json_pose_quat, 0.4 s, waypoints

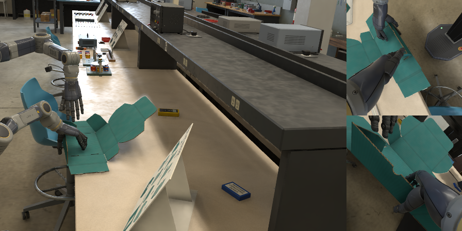R 417 -155 890, 8 2 -100, 96 27 8, 86, tips 15 -3 125, 20 101 126, 4 97 122, -12 90 122, -28 91 109. L 430 96 997, -1 47 -88, -2 88 47, 28, tips 56 -104 74, 28 -141 101, 4 -154 102, -18 -145 98, -40 -122 85. Base. Camera 279 -1758 1623, 33 88 -33, 94 -33 7
{"right": {"position": [0.417, -0.155, 0.890], "rotation": [0.026, 0.602, 0.798, 0.032], "gripper": 0.086, "thumb": [0.015, -0.003, 0.125], "index": [0.020, 0.101, 0.126], "middle": [0.004, 0.097, 0.122], "ring": [-0.012, 0.090, 0.122], "little": [-0.028, 0.091, 0.109]}, "left": {"position": [0.430, 0.096, 0.997], "rotation": [0.003, 0.010, -0.970, -0.242], "gripper": 0.028, "thumb": [0.056, -0.104, 0.074], "index": [0.028, -0.141, 0.101], "middle": [0.004, -0.154, 0.102], "ring": [-0.018, -0.145, 0.098], "little": [-0.040, -0.122, 0.085]}, "base": [0.000, 0.000, 0.000]}

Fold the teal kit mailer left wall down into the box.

{"right": {"position": [0.412, -0.157, 0.872], "rotation": [0.000, 0.605, 0.797, 0.001], "gripper": 0.070, "thumb": [0.015, -0.002, 0.125], "index": [0.022, 0.101, 0.126], "middle": [0.004, 0.091, 0.125], "little": [-0.028, 0.093, 0.108]}, "left": {"position": [0.422, 0.122, 1.013], "rotation": [0.006, 0.035, -0.987, -0.158], "index": [0.027, -0.141, 0.099], "middle": [0.004, -0.153, 0.103], "ring": [-0.018, -0.144, 0.098], "little": [-0.040, -0.123, 0.086]}, "base": [0.001, 0.000, 0.000]}
